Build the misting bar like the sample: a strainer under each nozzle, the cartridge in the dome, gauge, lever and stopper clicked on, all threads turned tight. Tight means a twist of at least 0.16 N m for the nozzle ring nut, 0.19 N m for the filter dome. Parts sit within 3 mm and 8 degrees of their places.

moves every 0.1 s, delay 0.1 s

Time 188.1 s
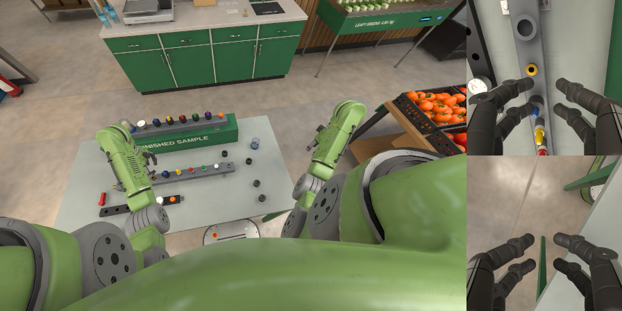C563 R598667344500600500419500441022t518481646i518519647m482519646r482481646e561626280 L392673320501600500493500600026t518521646i518479646m482480646r482521646e432629256 E490562

L450500484
L452499479
L455499473
L459500467
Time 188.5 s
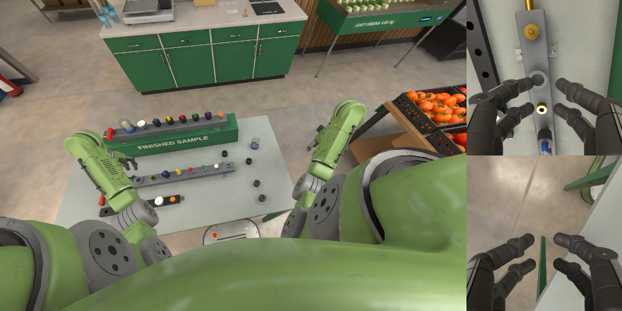C563 R598667344500600500419500441022t518481646i518519647m482519646r482481646e561626280 L374673312501600500493500600026t518521646i518479646m482480646r482521646e426627257 E490562

L463499463
L469499458
L473499454
L477500452
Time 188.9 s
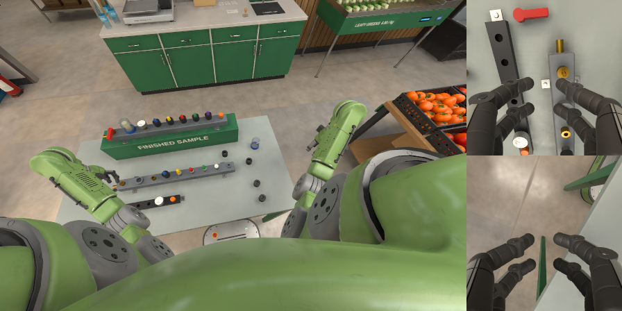C562 R598667344500600500419500441022t518481646i518519647m482519646r482481646e561626280 L358673295501600501493500600026t518521646i518479646m482480646r482521646e420626253 E490562

L481502451
L483504450
L486507450
L488511451
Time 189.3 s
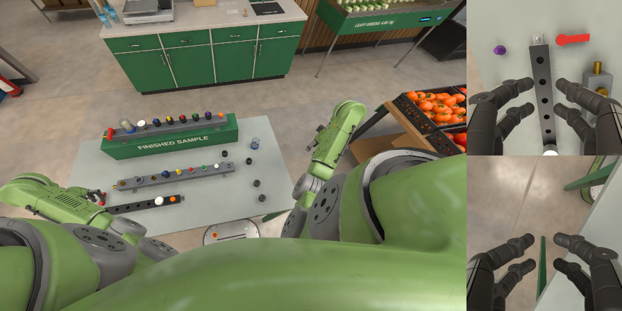C562 R598667344500600500419500441022t518481646i518519647m482519646r482481646e561626280 L350674274500600501493499600026t518521646i518479646m482480646r482521646e420626245 E490562

L489516453
L492520461
L495523472
L497521484
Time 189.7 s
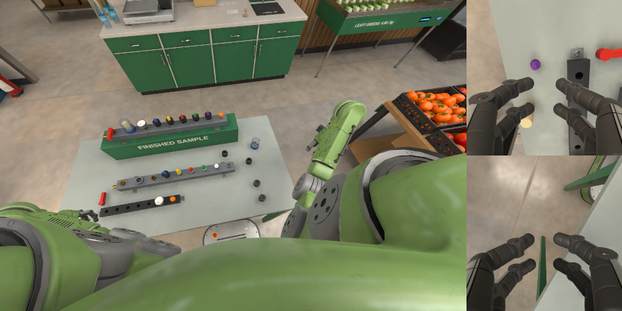C562 R598667345500600500419500441022t518481646i518519647m482519646r482481646e561626281 L346682256500600501493499600026t518521646i518479646m482480646r482521646e420628240 E490562

L499516493
L500509497
hold
hold
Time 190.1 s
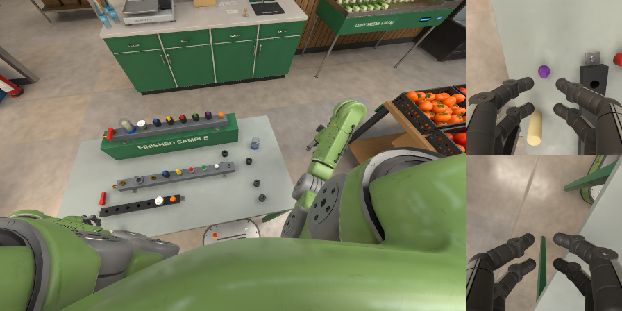C562 R598667344500600500419500441022t518481646i518519647m482519646r482481646e561626281 L345688252500600500493500600026t518521646i518479646m482480646r482521646e421631238 E490562

hold
hold
L500508499
L500516499
L501518499
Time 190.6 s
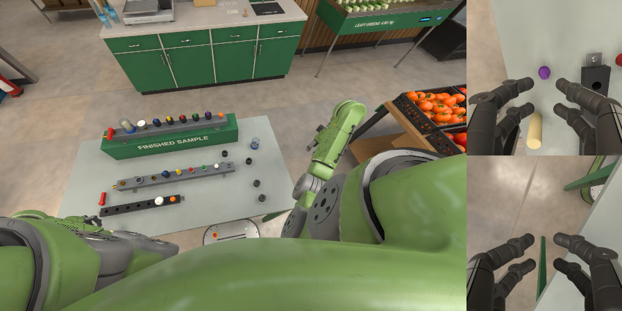C562 R598667344500600500419500441022t518481646i518519647m482519646r482481646e561626281 L345691252500600500493500600026t518521646i518479646m482480646r482521646e421631238 E490562

L501516499
L500514499
L500510499t500498500i500502500m500502500r500498500
L501506499500499500500t500493500i500504500m500504500r500495500
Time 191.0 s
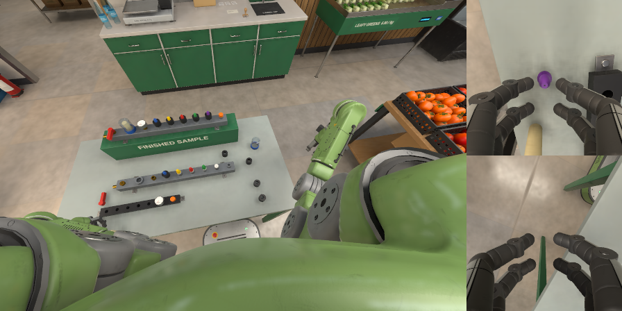C562 R598667344500600500419500441022t518481646i518519647m482519646r482481646e561626281 L345697252500600500493500600026t518521646i518479646m482480646r482521646e421633238 E490562

L501504499t500490500i500504500
Lt500496500i500504500m500504500r500495500
Lt500496500i500504500m500504500r500495500
Li500504500m500504500r500495500
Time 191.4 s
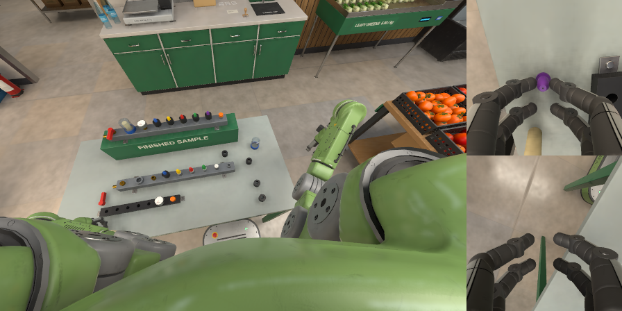C562 R598667344500600500419500441022t518481646i518519647m482519646r482481646e561626281 L345699252500600500492500600014t518514646i518483646m482484646r482515647e421633238 E490562

Li500505500m500504500r500497500
L500499499t500497499i500505498m500504498r500496498
L500493499t500494497i500510496m500509496r500491496
L501485500t500490495i500514493m500512494r500488494
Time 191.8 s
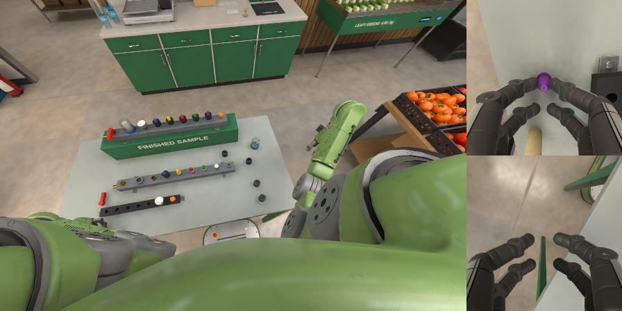C562 R598667344500600500419500441022t518481646i518519647m482519646r482481646e561626281 L345699252500600500492500600011t518513647i518486647m482488645r482511646e421633238 E490562

L503473504i500513494m500509496
L506464509t500490496i500514494m500507497r500492497
L511461518
L516463528
